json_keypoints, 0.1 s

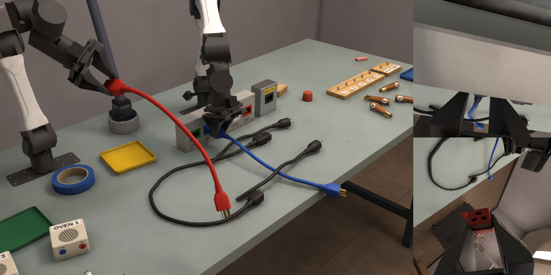R 313 -177 299, 57 59 -57, -23 79 57, 33. L 304 148 55, 25 1 -97, -5 100 -1, 34. Camera 1220 -617 713, -68 54 -49, 63 78 -3
{"right": {"points": [244.6, -247.6, 367.5, 319.7, -198.1, 283.7, 307.3, -156.3, 314.2]}, "left": {"points": [274.0, 147.1, 170.9, 303.0, 174.5, 54.6, 305.9, 121.0, 55.1]}}

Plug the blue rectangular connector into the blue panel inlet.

{"right": {"points": [244.7, -247.5, 367.6, 318.7, -194.0, 286.8, 308.5, -160.1, 311.5]}, "left": {"points": [273.3, 146.4, 170.3, 302.9, 171.9, 54.2, 305.7, 123.6, 54.4]}}
